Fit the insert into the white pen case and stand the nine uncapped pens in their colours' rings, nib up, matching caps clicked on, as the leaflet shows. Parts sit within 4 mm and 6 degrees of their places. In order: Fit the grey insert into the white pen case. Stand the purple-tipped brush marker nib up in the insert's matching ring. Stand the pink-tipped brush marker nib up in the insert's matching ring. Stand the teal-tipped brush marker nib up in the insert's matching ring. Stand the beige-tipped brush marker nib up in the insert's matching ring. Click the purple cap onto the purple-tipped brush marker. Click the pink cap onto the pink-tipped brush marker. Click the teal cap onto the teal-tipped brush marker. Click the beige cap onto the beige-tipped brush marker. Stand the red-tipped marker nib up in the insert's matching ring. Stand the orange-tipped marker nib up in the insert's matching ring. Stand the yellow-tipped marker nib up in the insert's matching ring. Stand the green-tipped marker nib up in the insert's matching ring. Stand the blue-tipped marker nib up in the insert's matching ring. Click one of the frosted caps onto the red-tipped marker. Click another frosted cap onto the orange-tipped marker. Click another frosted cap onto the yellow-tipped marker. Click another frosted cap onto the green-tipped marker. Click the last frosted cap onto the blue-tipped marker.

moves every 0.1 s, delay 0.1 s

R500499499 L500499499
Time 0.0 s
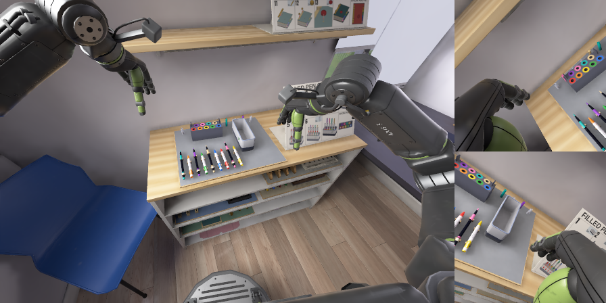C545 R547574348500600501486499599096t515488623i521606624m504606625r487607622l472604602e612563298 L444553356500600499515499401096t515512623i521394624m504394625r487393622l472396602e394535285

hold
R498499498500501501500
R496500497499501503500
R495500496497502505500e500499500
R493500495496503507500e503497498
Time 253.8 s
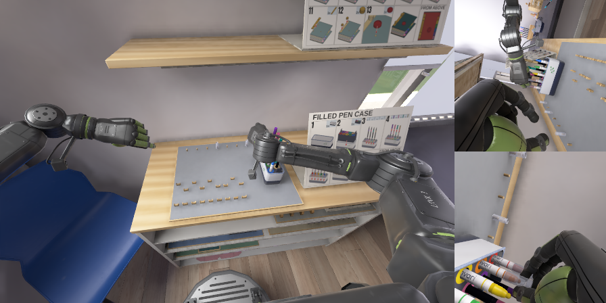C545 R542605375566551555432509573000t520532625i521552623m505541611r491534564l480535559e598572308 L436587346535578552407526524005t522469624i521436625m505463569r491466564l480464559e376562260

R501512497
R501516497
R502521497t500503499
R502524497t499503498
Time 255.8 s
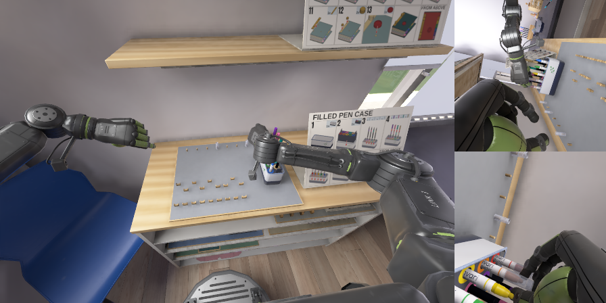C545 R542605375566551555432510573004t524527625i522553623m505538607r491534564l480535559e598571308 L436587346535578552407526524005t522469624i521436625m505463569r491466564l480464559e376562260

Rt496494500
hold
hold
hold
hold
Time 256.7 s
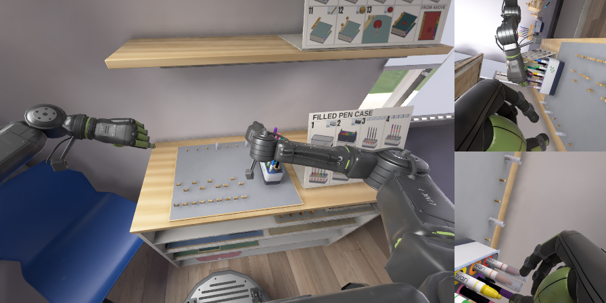C545 R538601373566551555432510573013t520521625i523559625m505538608r491534564l480535559e596571309 L436587346535578552407526524005t522469624i521436625m505463569r491466564l480464559e376562260

R454517512502500502500t499505499i499501500
R453521516502500502500i499501500e454512514
R454523517502500502500t500503500
R454522517
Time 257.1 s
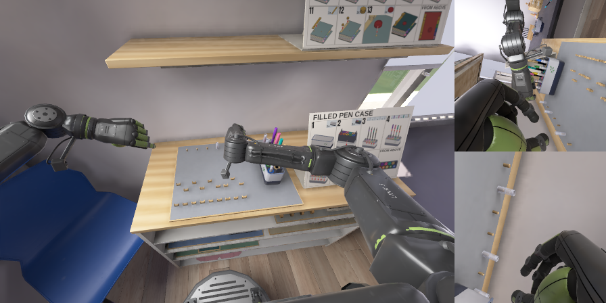C545 R518609378565551556432507573009t519526624i522560625m505538608r491534564l480535559e579575315 L436587346535578552407526524005t522469624i521436625m505463569r491466564l480464559e376562260

R454523517502499502500
R455522518503499502500
R455523518503499502500
R456522517502499503500e447504495
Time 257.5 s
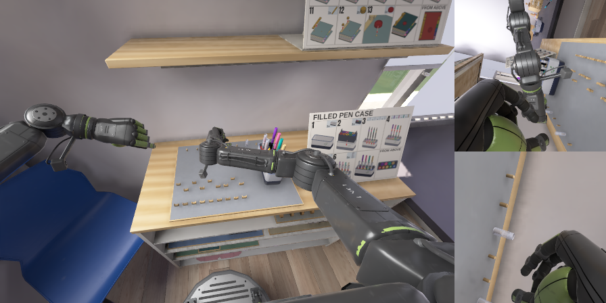C545 R498619386564551557432504573008t519527625i521561625m505538608r491534564l480535559e557580317 L436587346535578552407526524005t522469624i521436625m505463569r491466564l480464559e376562260

R463518514
R473513511502499502500
R486507505
hold
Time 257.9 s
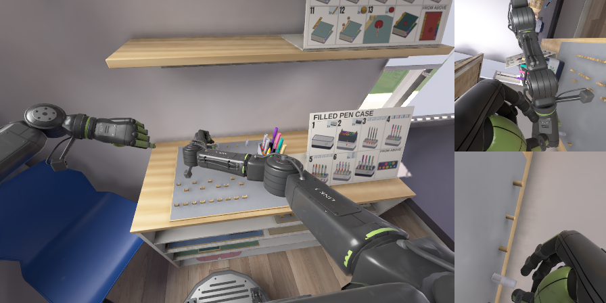C545 R483626392563551558432501573008t519527625i521561625m505538608r491534564l480535559e538582314 L436587346535578552407526524005t522469624i521436625m505463569r491466564l480464559e377562259

hold
hold
hold
hold
R507506506
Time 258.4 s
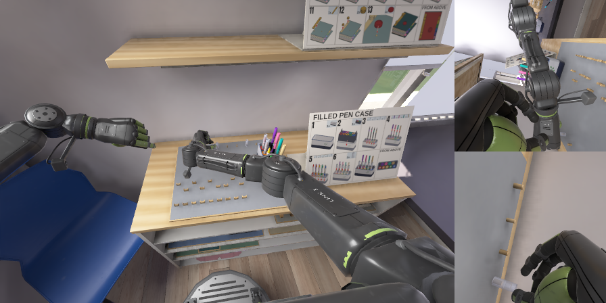C545 R483626392562552559431500573008t519527625i521561625m505538608r491534564l480535559e536582313 L436587346535578552407526524005t522469624i521436625m505463569r491466564l480464559e376562260

R514512512
R516513512
R512509509
R507504505
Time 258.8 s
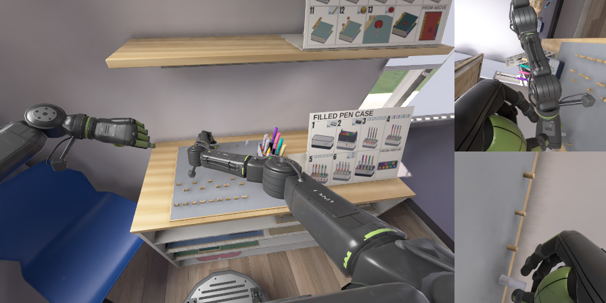C545 R487631396562551559431500573008t519527625i521561625m505538608r491534564l480535559e537583313 L436587346535578552407526524005t522469624i521436625m505463569r491466564l480464559e377562260

hold
hold
hold
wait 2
Rt499507500i500492497m500504505
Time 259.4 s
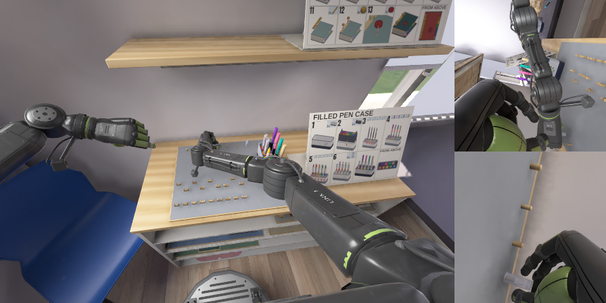C545 R489632397562552559431500573008t519527625i521561625m505538608r491534564l480535559e537584313 L436587346535578552407526524005t522469624i521436625m505463569r491466564l480464559e376562260

hold
Ri500492497m500504504
Rt500505499i499492496m499505504
Rt500507498i499492497m499507505
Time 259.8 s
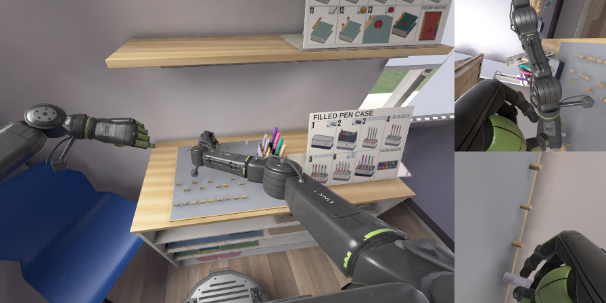C545 R489632397562551559431500573003t519531625i522555623m505541613r491534564l480535559e537584313 L436587346535578552407526524005t522469624i521436625m505463569r491466564l480464559e376562260

Rt500508498m500507505
Rt500510497
Rt499510497m500504503
Rt499511497m500503503
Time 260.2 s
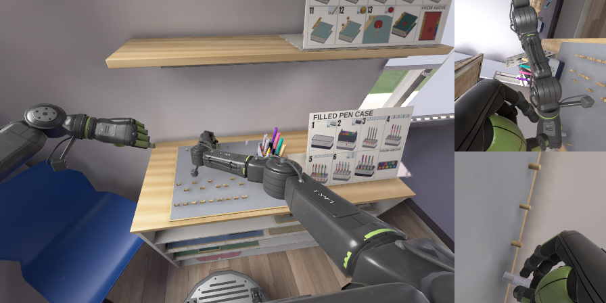C545 R489632398562551559431500573004t519532625i522556623m505545615r491534564l480535559e537583313 L436587346535578552407526524005t522469624i521436625m505463569r491466564l480464559e376562260

hold
hold
R501488499
R503476497
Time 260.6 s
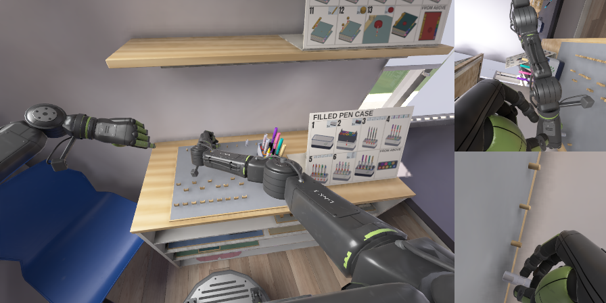C545 R489631397562551559431500573003t519532625i522556624m505545615r491534564l480535559e537583313 L436587346535578552407526524005t522469624i521436625m505463569r491466564l480464559e376562260

R514468492
R526470484
R536473480e547492508
R540476477e548490505
